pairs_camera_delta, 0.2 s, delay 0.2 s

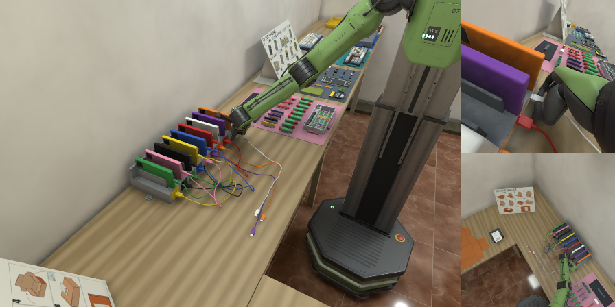R 17 -72 1312, -25 66 71, 41 -59 69, 4, tips 16 34 107, 18 60 108, 7 45 63, -10 43 55. Base. Camera 789, -2 -78 -63

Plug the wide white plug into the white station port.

position x=-5 y=-1 z=+2 rotation rx=-0.2 ry=+0.0 rz=+0.1 grip=-4 thumb thumb_x=+6 thumb_y=+24 thumb_z=-15 index index_x=+6 index_y=-23 index_z=-18 middle middle_x=+0 middle_y=+0 middle_z=+1 ring ring_x=+0 ring_y=+0 ring_z=+0 | base forward=+0 left=+0 turn_left=+0.0
